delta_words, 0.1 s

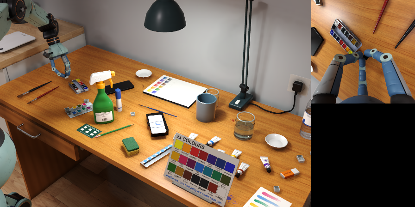R -444 824 1499, 28 91 -29, -64 41 65, 8, tips 0 -9 144, 13 4 146, -13 5 146. Base. Camera 1615, -1 56 83, 100 1 0

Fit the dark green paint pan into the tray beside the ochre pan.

R up 8 tipaway 0 close 8t500500500i492499497m508499497 B500500500
